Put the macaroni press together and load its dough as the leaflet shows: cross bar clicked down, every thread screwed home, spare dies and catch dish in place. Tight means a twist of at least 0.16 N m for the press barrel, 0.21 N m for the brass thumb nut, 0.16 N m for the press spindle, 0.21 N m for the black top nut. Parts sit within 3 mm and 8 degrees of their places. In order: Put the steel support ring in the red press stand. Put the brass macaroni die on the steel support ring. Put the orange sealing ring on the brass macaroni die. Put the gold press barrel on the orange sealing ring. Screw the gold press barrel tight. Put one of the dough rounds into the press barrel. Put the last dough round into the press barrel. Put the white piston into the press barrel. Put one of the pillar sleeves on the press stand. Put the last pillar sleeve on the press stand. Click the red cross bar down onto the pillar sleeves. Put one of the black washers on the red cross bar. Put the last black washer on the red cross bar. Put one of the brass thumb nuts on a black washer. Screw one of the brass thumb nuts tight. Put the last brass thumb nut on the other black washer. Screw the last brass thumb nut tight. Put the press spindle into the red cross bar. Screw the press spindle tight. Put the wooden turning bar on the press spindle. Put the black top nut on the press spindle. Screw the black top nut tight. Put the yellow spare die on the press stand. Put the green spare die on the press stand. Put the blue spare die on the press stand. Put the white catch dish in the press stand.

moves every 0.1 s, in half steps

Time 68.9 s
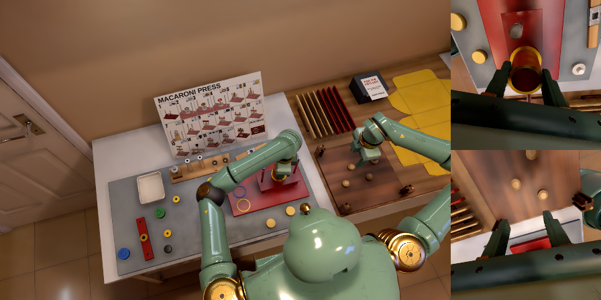C565 R599767367500600500515500401052e661718329 L530774358499600501515500599046e472743324

L504498498499560499500
L504498498499520499500
hold
hold
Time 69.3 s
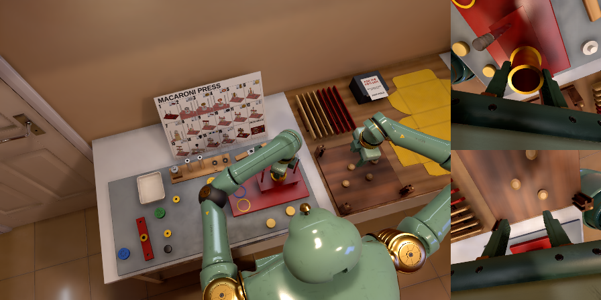C565 R599767367500600500515500401052e661718329 L530774358500600501542500591046e473746324

L500500500500500500500
hold
hold
hold
L503498500500492500510
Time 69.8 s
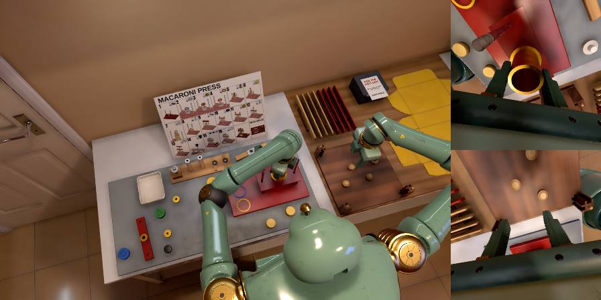C565 R599767367500600500515500401052e661718329 L530774358500600501542500591046e473746324

L504496498500478500500
L504496498500444500500
L503498497500410500500
L500496497500394500500
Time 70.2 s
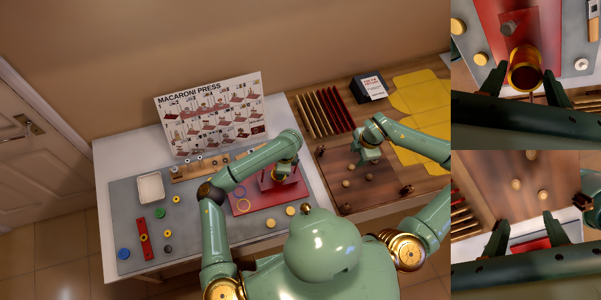C565 R599767367500600500515500401052e661718329 L531773358499600500502500600056e472741324

L500496497500392500500e487466502
L500496497501394499500
L501498499501394499500
L500498500500394500500
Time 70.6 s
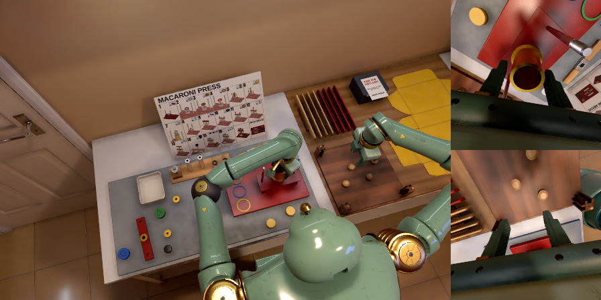C565 R599767367500600500515500401052e661718329 L531773358500600500428499569056e469733325

L499498499500394500500
L500498497500394500500
L501498499500394500500
L500498500503394500500
